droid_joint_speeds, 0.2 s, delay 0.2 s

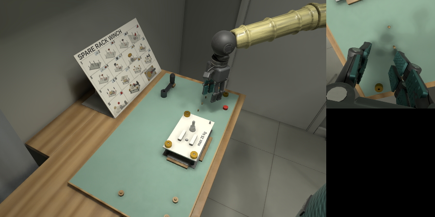R joints 125 53 57 117 -73 -77 -16, 650 -244 99, 0 0 -100, 95 -31 0, 45. Torso joints 520. Camera 308 439 701, 49 -54 -69, -73 -69 2

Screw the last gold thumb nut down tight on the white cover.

[-0.04, 0.24, 0.03, 0.00, -0.09, -0.08, -1.72, 0.60, -0.005]
